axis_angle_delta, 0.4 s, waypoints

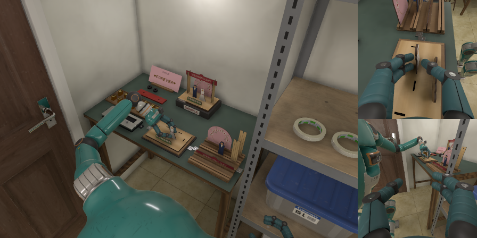R 299 -238 112, 26 96 -9, 97 -26 3, 60, tips 0 -39 145, 12 38 146, -12 38 146. L 553 287 47, 14 -76 -63, -99 -12 -8, 14, tips 0 16 145, 12 -15 147, -12 -14 146. Base. Camera -193 -252 951, 62 41 -66, 55 -83 0

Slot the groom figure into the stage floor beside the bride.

right position: 0.0 0.0 0.0; gripper: 6.1; thumb: 0.0 0.0 0.0; index: 0.0 0.0 0.0; middle: 0.0 0.0 0.0
left position: 0.0 -0.1 1.9; gripper: 2.2; thumb: 0.0 0.4 0.1; index: 0.0 -0.4 0.0; middle: 0.0 -0.4 0.0
base: 0.0 0.0 0.0
